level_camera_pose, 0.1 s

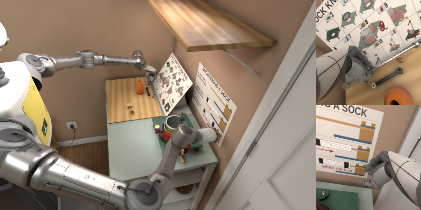R 285 740 609, 28 85 44, 95 -31 0, 22, tips 15 31 135, 26 70 136, 7 70 135, -11 44 71. L -23 824 1210, -7 100 -2, -97 -7 -23, 5, tips 17 -38 134, 26 -59 136, 7 -60 135, -11 -47 60. Base. Camera 898, 3 66 75, 100 -4 0
R571685402528585544595469500022t500500500i500500500m500500500r500500500 L494706553493600498403493477005t500500500i500500500m500500500r500500500 B500500500

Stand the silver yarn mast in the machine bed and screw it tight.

R571685402528585544595469500023 L496701548495600495403494476000t500486496i497508497m499506498
